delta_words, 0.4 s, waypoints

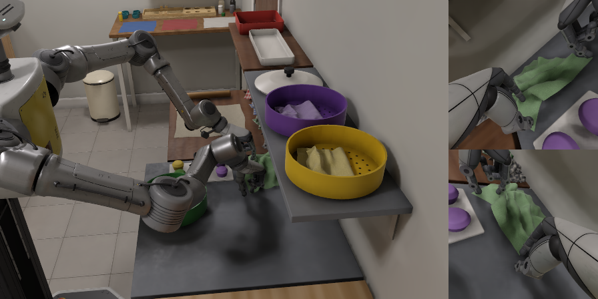R 57 901 1160, -7 100 -4, 82 8 57, 6, tips 16 35 134, 17 66 135, 7 47 81, -11 43 71. L 54 897 1351, 21 98 -2, -97 21 12, 21, tips 14 -25 134, 16 -76 135, 7 -47 81, -11 -44 71. Base. Camera 919, -1 54 84, 100 3 0

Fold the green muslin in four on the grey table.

R right 8 up 9 away 3 tipaway 1 cw 4 tipright 2 open 8t499494500i499508500m500500500r500500500 L left 1 down 4 away 3 ccw 7 tipleft 5 open 5t499504501i500500500m500500500r500500499 B500500500
